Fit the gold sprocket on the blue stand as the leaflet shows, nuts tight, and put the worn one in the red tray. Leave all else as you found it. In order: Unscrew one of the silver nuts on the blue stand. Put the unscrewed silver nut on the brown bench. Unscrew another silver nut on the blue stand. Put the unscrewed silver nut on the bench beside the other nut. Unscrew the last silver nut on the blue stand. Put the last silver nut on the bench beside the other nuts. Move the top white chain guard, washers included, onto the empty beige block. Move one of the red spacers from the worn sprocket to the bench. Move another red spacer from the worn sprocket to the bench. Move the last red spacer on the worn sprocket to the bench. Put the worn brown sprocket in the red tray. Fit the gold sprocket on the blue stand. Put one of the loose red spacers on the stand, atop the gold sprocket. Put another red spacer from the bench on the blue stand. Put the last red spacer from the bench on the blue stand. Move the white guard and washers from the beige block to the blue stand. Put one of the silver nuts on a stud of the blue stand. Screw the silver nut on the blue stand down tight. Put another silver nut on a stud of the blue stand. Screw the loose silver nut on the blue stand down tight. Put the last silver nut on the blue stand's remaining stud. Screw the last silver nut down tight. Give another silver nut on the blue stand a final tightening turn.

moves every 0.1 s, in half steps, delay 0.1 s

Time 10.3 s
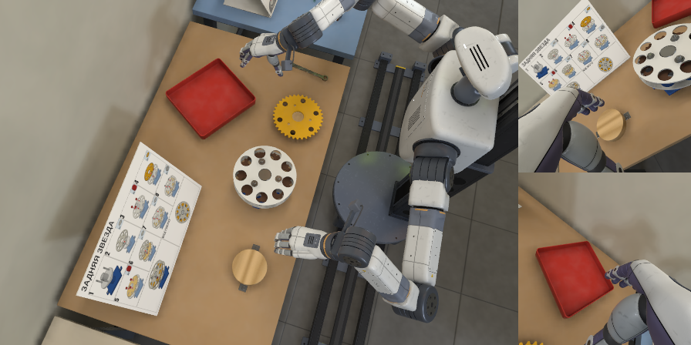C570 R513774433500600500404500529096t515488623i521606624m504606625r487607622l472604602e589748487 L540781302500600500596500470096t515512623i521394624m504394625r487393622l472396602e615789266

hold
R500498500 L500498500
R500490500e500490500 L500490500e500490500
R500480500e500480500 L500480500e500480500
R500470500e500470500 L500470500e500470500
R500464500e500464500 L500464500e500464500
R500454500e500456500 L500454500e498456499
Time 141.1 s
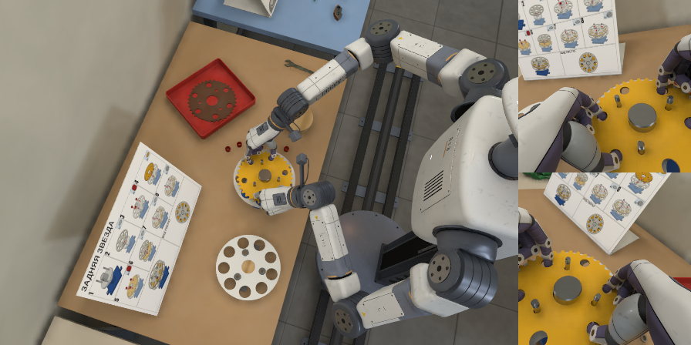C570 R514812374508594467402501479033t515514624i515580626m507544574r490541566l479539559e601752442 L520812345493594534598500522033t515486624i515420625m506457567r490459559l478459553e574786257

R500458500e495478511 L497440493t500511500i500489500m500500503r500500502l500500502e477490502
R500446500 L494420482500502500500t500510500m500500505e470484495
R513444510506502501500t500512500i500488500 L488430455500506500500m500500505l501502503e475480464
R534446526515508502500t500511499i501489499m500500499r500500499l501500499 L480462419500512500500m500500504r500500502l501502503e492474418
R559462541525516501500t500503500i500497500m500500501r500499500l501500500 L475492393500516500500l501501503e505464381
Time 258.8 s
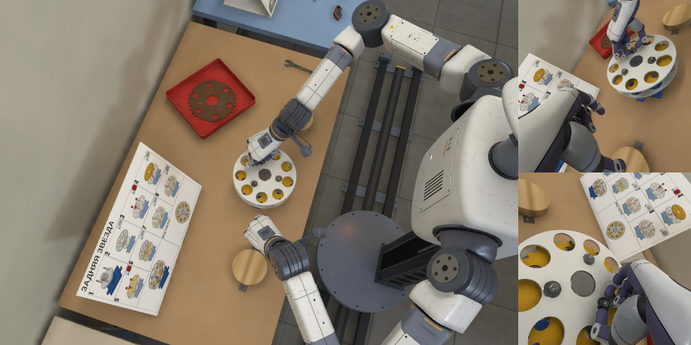C570 R515809371500600501415501448009t518530606i518564608m507544574r490540566l479539560e586731442 L516786307500600499553499415049t515497624i515409625m506456574r490460566l478461560e560746211

R497498501500442500500
R497500501500444500500e496518491
R498500499500442500500e506550490
R501502498497450501500t500505500i501495500e507554488
R501500498497472501500
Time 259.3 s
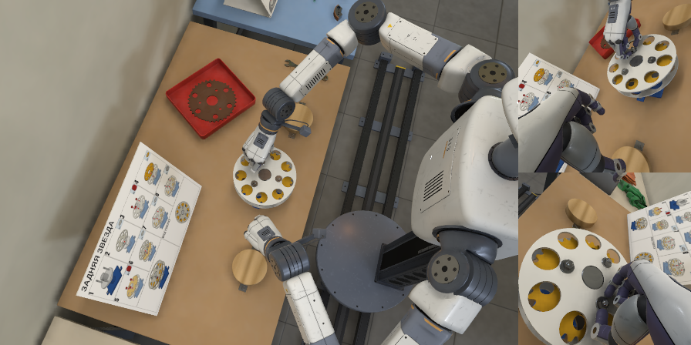C570 R514809371500600501451501413009t518530606i518564608m507544574r490540566l479539560e583730439 L516786307500600499553499415049t515497624i515409625m506456574r490460566l478461560e560746211

R500500500500490500500i500495500
Rt499500500i499500500
Rt500503498i500496498m500500499r500500499l500500499
Rt501510494i502489494m500500497r500500497l501500497
Rt502516490i503484490
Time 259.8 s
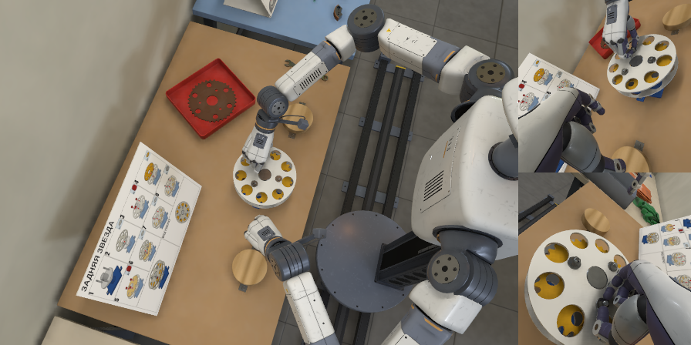C570 R514809371500600500463500407002t518534606i518559607m507544573r490540565l478539559e583733438 L516786307500600499553499415049t515497624i515409625m506456574r490460566l478461560e560746211

Rt502515491m500500497r500500497l501500497
R500500500500510500500t502517491i503483490m500500497r500500497l501500498
R502500501500532500500m500500497l500500498
R503502502500552500500t502517490m500500497r500500497l500500498e512478519
R503502502500562500500m500500497l500500498e517496518
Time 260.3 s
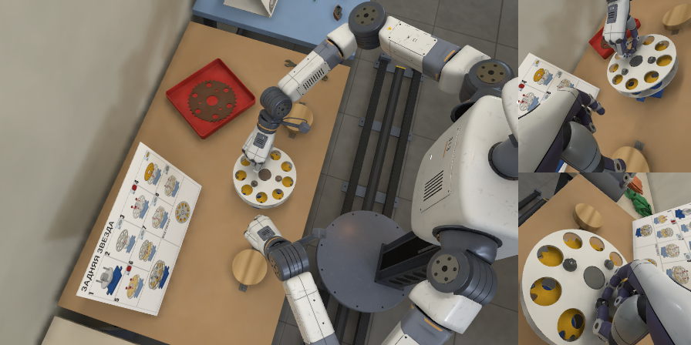C570 R514809371500600500446500416001t518535606i519558608m507544568r490540560l479539555e584731440 L516786307500600499553499415049t515497624i515409625m506456574r490460566l478461560e560746211

R504502500500564500500m500500497r500501497l500501498e529534513
R504502500500564500500e539566505
R504504500500572500500m500500497l500501498
R503502502500582500500
R503502502500588500500i503483489m500501498r500501499
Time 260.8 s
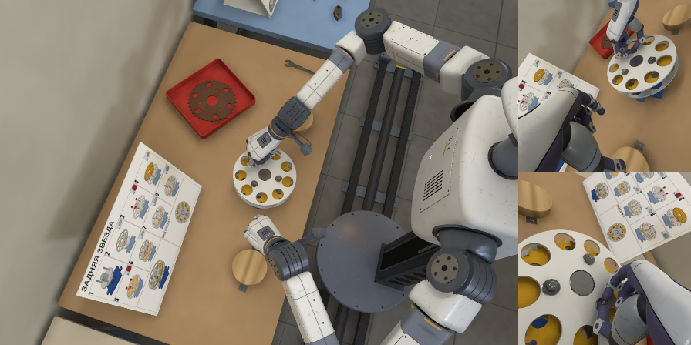C570 R514809371500600500410500456001t518535606i519558608m507544564r490541557l478541552e590740442 L516786307500600499553499415049t515497624i515409625m506456574r490460566l478461560e561746211

R504502500500588500500
R502502501500576500500l500501499
R502502501501558498500r499501499
R502502501503546499500
R502502501503544499500
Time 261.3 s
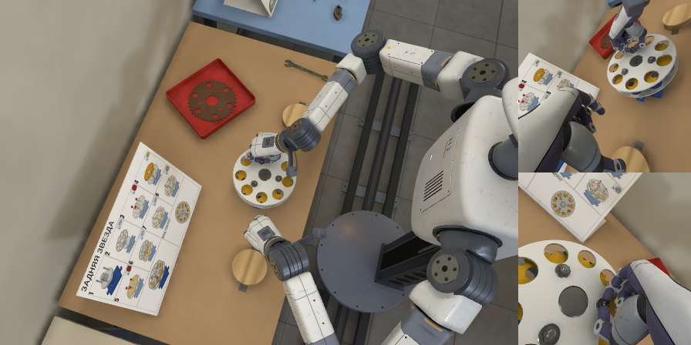C570 R515809371500600499402500519002t516535606i518558608m507545563r490542556l478542551e591753434 L516786307500600499553499415049t515497624i515409625m506456574r490460566l478461560e561746211

R503502502500542500500
R503502502500542500500e484516469
R503502502501542498500
R504502500501542498500t503515491i503485490r500501500
R504502500500530500500t502507497i502493497
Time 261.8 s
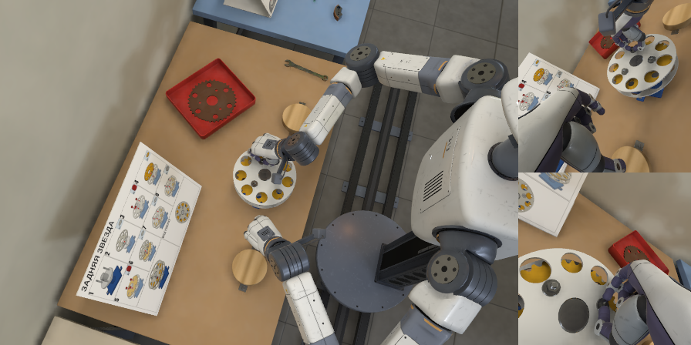C570 R515809371500600500415500553002t516535606i518558608m507545563r490542556l478542551e587758426 L516786307500600499553499415049t515497624i515409625m506456574r490460566l478461560e560747211

R503502502500514500500t501499500i499500500r500499500
R502502501t501497501i499503500r500499500
Rt500495501i499505500
Rt500495501i499504500
Rt500498499i499503500
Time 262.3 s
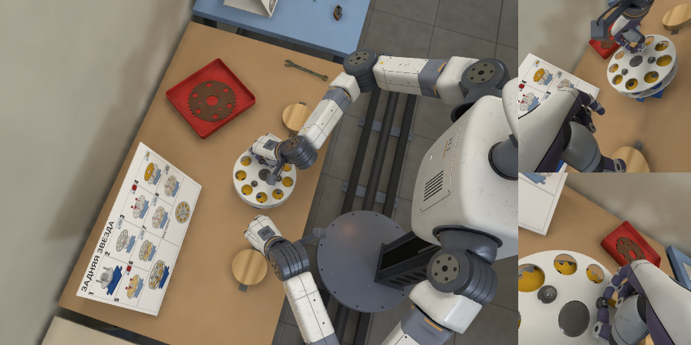C570 R515809371500600500421500561007t516531607i518562608m507545563r490542556l478542551e586759423 L516786307500600499553499415049t515497624i515409625m506456574r490460566l478461560e560746211

Ri499502500m500499503r500499502l500499502
Rm500499506r500499504l500499503
Rt501500500m500500507l501497504
Rm500500506r500499506l501499505
Rm499500505
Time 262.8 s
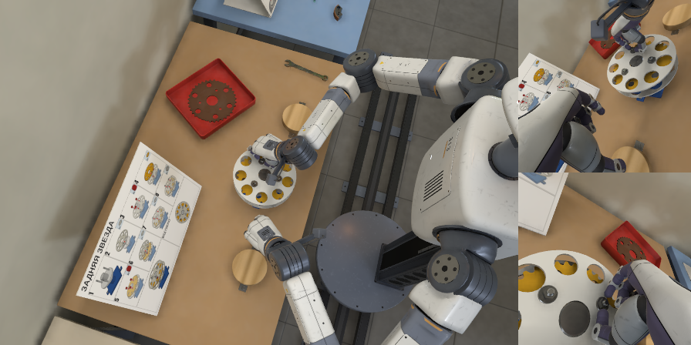C570 R515809371500600500421500561009t517530606i517564608m507544569r490541560l478539554e586759422 L516786307500600499553499415049t515497624i515409625m506456574r490460566l478461560e560746211

Rm499499504r500500504l500500503
Rm500500502r500500502
Rm500500501r500500502l500500502
Rm500500501
Rl501500501
R502500501
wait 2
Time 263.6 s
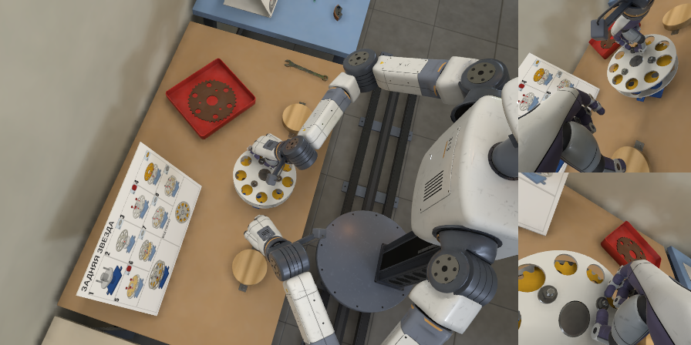C570 R515809371500600500421500561009t517530606i517565608m506543574r490540566l479539560e586759423 L516786307500600499553499415049t515497624i515409625m506456574r490460566l478461560e560746211

hold
R497500501500464500500
R497500501500428500500e522466559
R497500501500408500500
R500500500498406499500
R498500499498406499500e519450557
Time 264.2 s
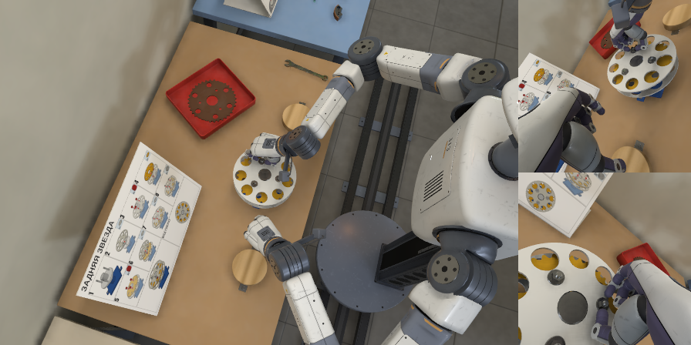C570 R515809371500600501403500526009t517530606i517565608m506543574r490540566l479539560e589754431 L516786307500600499553499415049t515497624i515409625m506456574r490460566l478461560e561746211

R498498499498406499500
R498500499498408499500
R498500499497414501500t500505500i501495500e482434522
R496498500497442501500
R496498502t500503500i501495500
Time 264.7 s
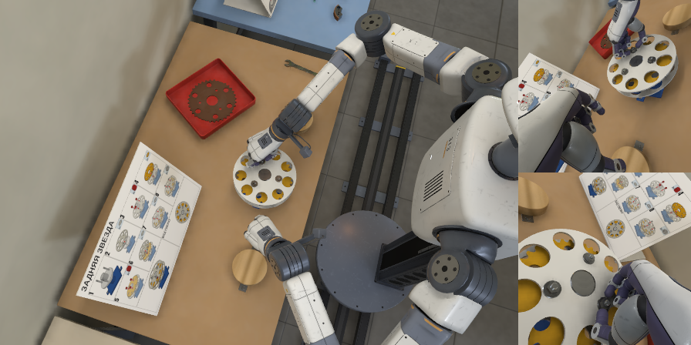C570 R515809371501600501415501447008t517531606i518564608m506543574r490540566l479539560e590740441 L516786307500600499553499415049t515497624i515409625m506456574r490460566l478461560e560746211

Rt500501499i500497498
Rt500501498i500497498m500500499r500500499l500500499
R500500500499500502500t501503498i501496498m500500498r500500498l500500498
R500500500t501504498i501496498m500500497r500500497
Rt501505499i501495498l500500498
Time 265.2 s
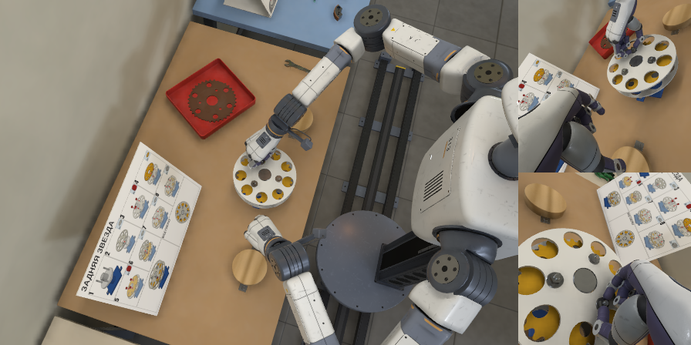C570 R514809371500600500421500439002t518534605i519559607m506543573r490540565l479539558e589738442 L516786307500600499553499415049t515497624i515409625m506456574r490460566l478461560e560747211

R500500500500502500500i500494498m500500498r500501498
R500500500500512500500t500506498i501494497
R502502501501524498500t500507497i501493496r500501499l500501499
R502502501501532498500t501508496i502492496m500501499r500500499
R502502501500534500500t501508496e505516496
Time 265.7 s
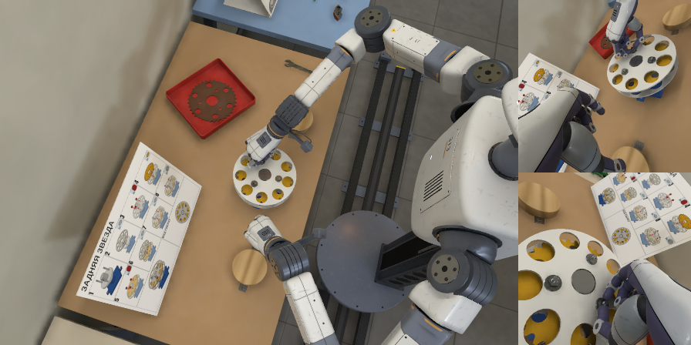C570 R514809371500600500415501448001t517535606i518559608m506543570r490541562l478540556e590740442 L516786307500600499553499415049t515497624i515409625m506456574r490460566l478461560e560747211

R502502501500534500500t502509496i502490495m500500499r500500499l501500499
R502502501500534500500
R502502501500534500500t503510495i501489494m500500499
R500502500500534500500
R500502500500534500500t504512494i502488493m500500499r500501499
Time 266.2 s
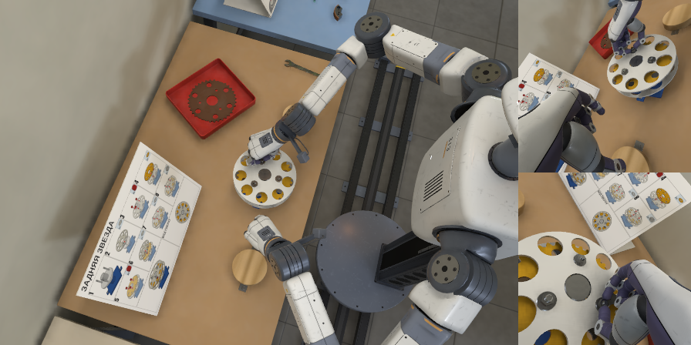C570 R514809371500600500403500476002t516535606i519559608m506544569r490541561l479540555e591745440 L516786307500600499553499415049t515497624i515409625m506456574r490460566l478461560e560747211

R501502498500534500500
R501502498500534500500t504513493i502487492m500500499l500500499
R502502497500532500500t503511494i500488493
R500502496500520500500t501504498i499495498
R500502496501508498500t501499500i499501500m500500501l500500501
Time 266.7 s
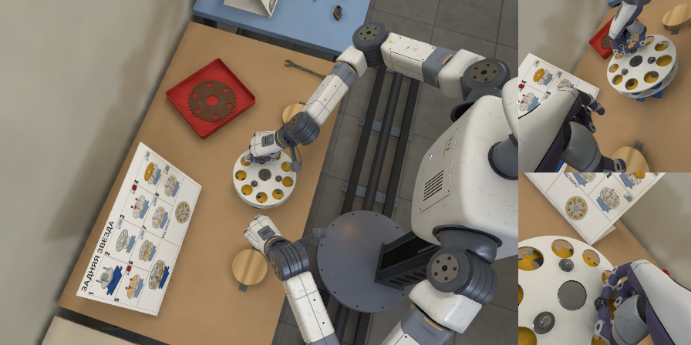C570 R515809372500600500400500505002t516534606i522558608m506544567r490542560l479540554e591750436 L516786307500600499553499415049t515497624i515409625m506456574r490460566l478461560e560747211

Rt501497500i499503500
Rt501495502i500505500
Rt501496501
Rt500499500i499503500m500500501r500499501
Rt501500499i498501500m500500503r500499503l500500502
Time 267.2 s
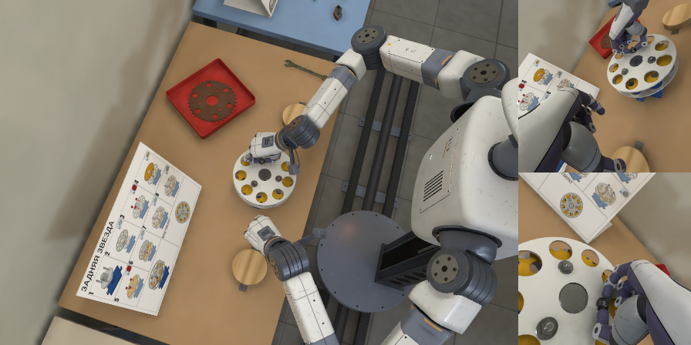C570 R515809371501600500400501507009t516530607i521563608m506544568r490542560l478540555e590750436 L516786307500600499553499415049t515497624i515409625m506456574r490460566l478461560e560747211

Rm500500504r500498503l501499503
Ri498500500m500500504r500499503
Rl500500502
Rm500500502r500500502l500500502
Rl500500501
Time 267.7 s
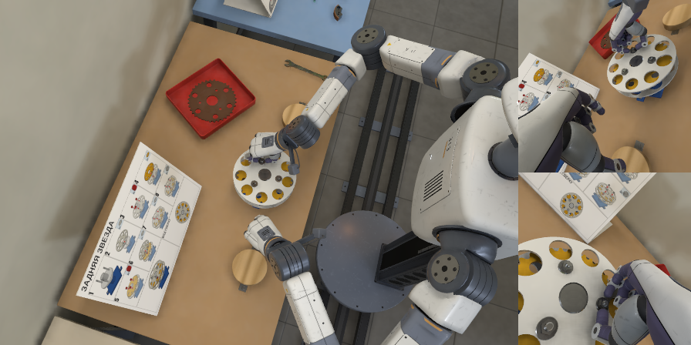C570 R515809371501600500400501507009t517530606i518564608m506544573r490540564l479539559e590750436 L516786307500600499553499415049t515497624i515409625m506456574r490460566l478461560e560747211

hold
R501492498
R504474498
R508464491500486500500e497476512
R516472482500458500500e504466524
R523486474500434500500e508464529
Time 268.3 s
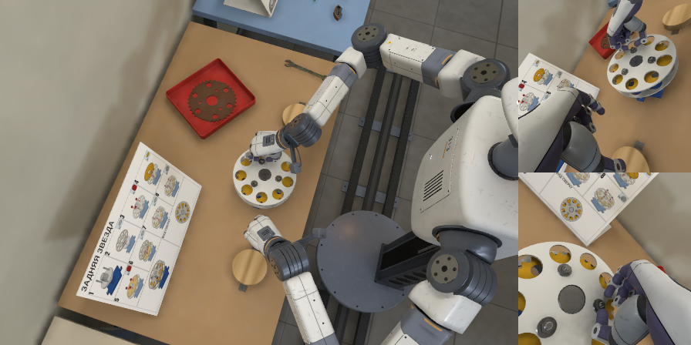C570 R515805370501600500400501503009t517530606i518564608m506544574r490540565l479539559e590748437 L516786307500600499553499415049t515497624i515409625m506456574r490460566l478461560e560746211

R527496472500424500500e506464528
R526498469499420502500e498458522
R524498468497418501500e488456511
R526500469498418499500
R526500469498418499500
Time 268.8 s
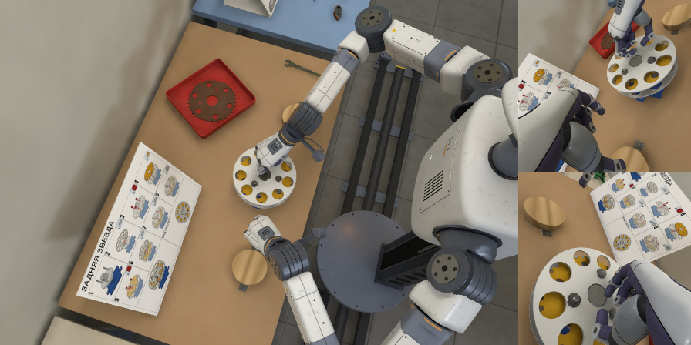C570 R522803362500600501423500436009t517530606i518564608m506544574r490540565l479539559e589736442 L516786307500600499553499415049t515497624i515409625m506456574r490460566l478461560e560746211

R522506472497428501500
R515516479497450501500
R511520486500470500500
hold
R503504499
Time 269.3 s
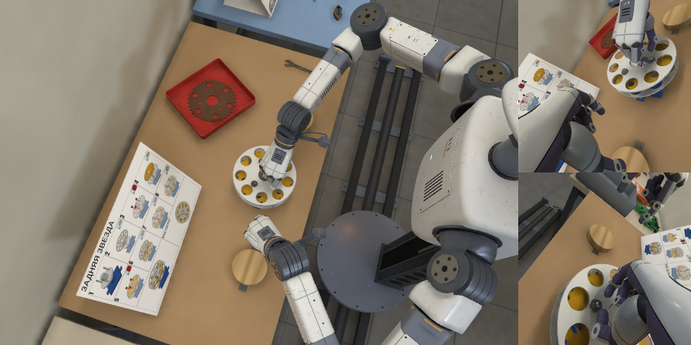C570 R527805357499600500459500409009t517530606i518564608m506544574r490540565l479539559e585734440 L516786307500600499553499415049t515497624i515409625m506456574r490460566l478461560e560746211

hold
hold
R500512500
R498522499t500505500i500495500
R498520499499500497500
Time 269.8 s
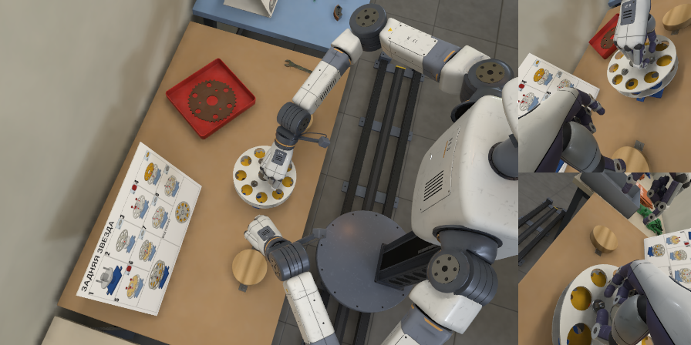C570 R527807357500600500460500408009t517530606i518564608m506544574r490540565l479539559e585736439 L516786307500600499553499415049t515497624i515409625m506456574r490460566l478461560e560746211

Ri500495500
Rt501501500i501495500
Rt500497500i500495500
Rt501502498i501496498
Rt501512493i502488492m500500497r500501498l500500498
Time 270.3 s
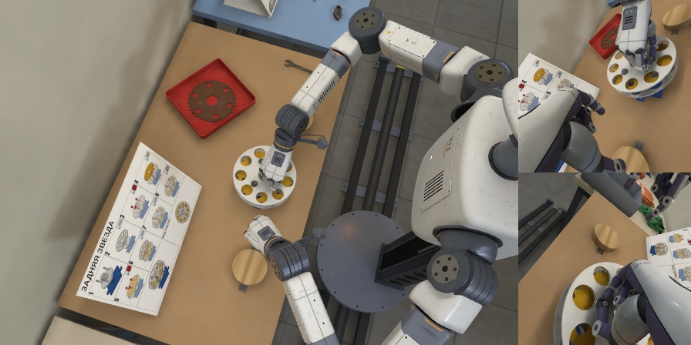C570 R527809356501600500460500408003t517532607i518558609m506544574r490540565l479539559e585736439 L516786307500600499553499415049t515497624i515409625m506456574r490460566l478461560e561746211

Rt503521488i505481486r500500497
Rt503522486i505479484m500500497l501500497
Rt503524485i506477483m500500497r500500497
R502500501500504500500m500500497r500500497l501501498
R502502501500514500500m500500497r500500497l501501498
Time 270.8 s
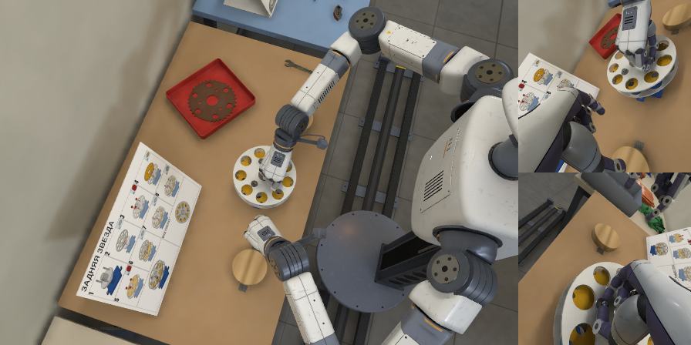C570 R527809356501600500460500409001t518534606i518558609m506544569r491540561l479539556e585736439 L516786307500600499553499415049t515497624i515409625m506456574r490460566l478461560e561746211

R501502503500526500500i506477482m500500497r500500497l500500498
R501502503500532500500m500500497l500500498
R501502503500534500500m500500497r499501498l500500498
R501502503500534500500
R501502503500534500500m500501498r500501498l500501498e512516503
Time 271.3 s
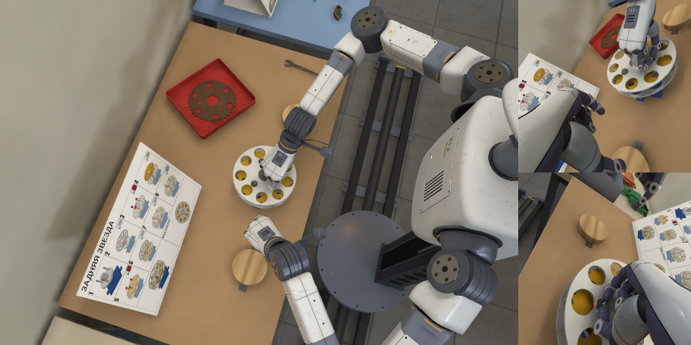C570 R527809356501600500437500422001t517534606i518558609m506544565r490541558l479540553e587738440 L516786307500600499553499415049t515497624i515409625m506456574r490460566l478461560e561746211

R501502503500534500500
R502502504500534500500
R502502504500536500500m500500499r499502499l500501499
R501502503500536500500
R501502503500534500500
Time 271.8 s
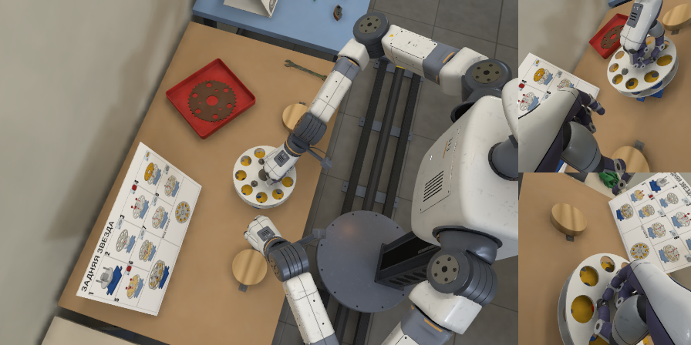C570 R527809357500600499419500442002t516535606i518558609m506545563r490542556l478541551e590743440 L516786307500600499553499415049t515497624i515409625m506456574r490460566l478461560e561746211

R501502503500532500500t503518489i504481487
R501502503500522500500t501507497i501493496
Rt500499500i500501500r500499500
Rt500497500i499503500
Rt500494500i499505500
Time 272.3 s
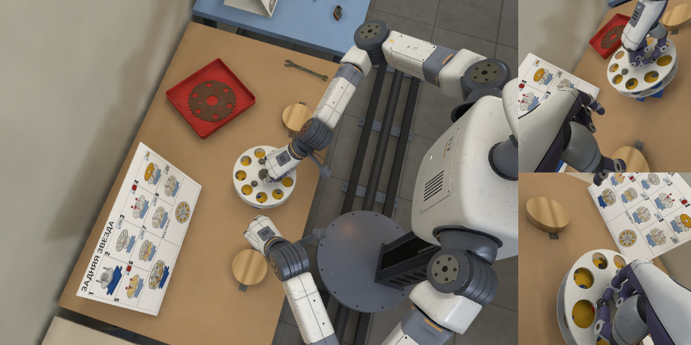C570 R527809357500600499409500458002t516534606i518558609m506545563r490542556l478542551e592748439 L516786307500600499553499415049t515497624i515409625m506456574r490460566l478461560e561746211

Rt501493501i499507500m500499505r500500503l500500503
Rt501498500i499506499m500498507r500499504l500499503
Rt501501500i500503499m500498507r500499507l501498506
Ri500499500m500500506l501499503
Rm500501504r500500504
